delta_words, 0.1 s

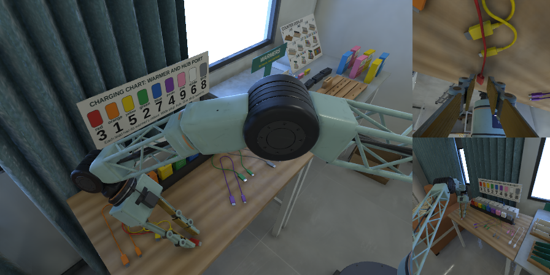R -69 711 345, 67 72 -17, 31 -6 95, 28. Camera 744, -1 66 75, 100 2 0

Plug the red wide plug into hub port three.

R left 1 up 1 near 3 tipaway 5 ccw 1 tipright 2
